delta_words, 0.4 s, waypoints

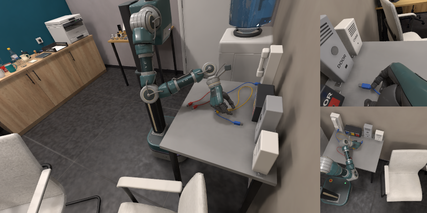R 255 563 572, 64 73 -23, -52 19 -83, 14, tips 15 26 125, 15 67 125, 7 43 74, -10 40 66, -21 39 60. Base. Camera 624, -11 64 76, 99 17 0

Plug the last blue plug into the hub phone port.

R left 2 down 12 near 11 tipnear 8 tipleft 7 open 1t500500500i501500500m500500500r500500501l500500500 B500500500
